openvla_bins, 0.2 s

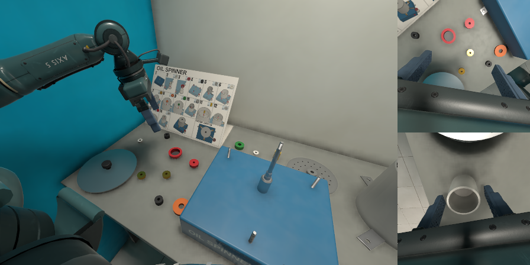R 592 417 173, 1 79 61, 30 -58 76, 71. L -128 -49 472, 26 72 64, 23 60 -76, 110. Base. Head 27 38. Camera 486, 0 -79 -61

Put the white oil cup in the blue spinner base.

128 129 129 128 128 128 165 128 128 128 128 128 128 255 128 128 128 128 128
